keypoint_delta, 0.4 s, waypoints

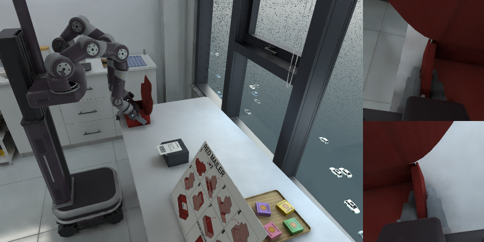R -230 809 1291, 61 76 21, 33 0 -94, 15. L -303 814 1488, 57 79 21, 34 0 -94, 13. Base. Camera 838, 0 53 85, 100 -1 0

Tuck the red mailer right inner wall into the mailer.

R498513500504500494500500503 L497505501504493510510493493 B500500500
